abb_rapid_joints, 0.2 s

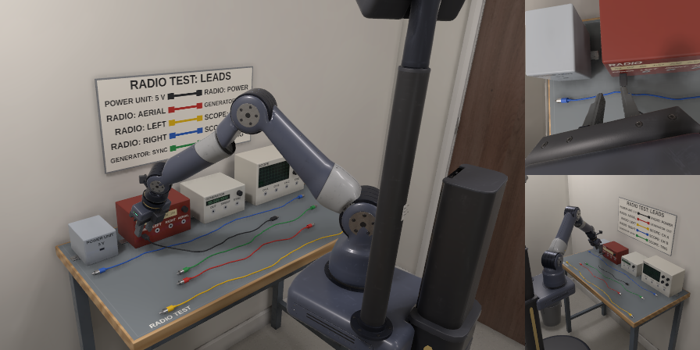R joints -24 57 67 -19 32 34, 663 227 91, 45 1 -89, 7 -100 3, 31. Torso joints 577. Base. Camera -333 875 744, 59 -72 -37, -76 -65 4
MoveAbsJ [-24.1,56.9,67.4,-19.3,32.2,33.8], vmax, fine, tool0;
g_MoveTo 30.6;
Set_torso [577.0];
Set_base [0.0,0.0,0.0];

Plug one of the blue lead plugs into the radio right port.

MoveAbsJ [-25.4,56.7,65.7,-13.4,32.7,20.9], vmax, fine, tool0;
Set_base [0.1,0.0,0.0];
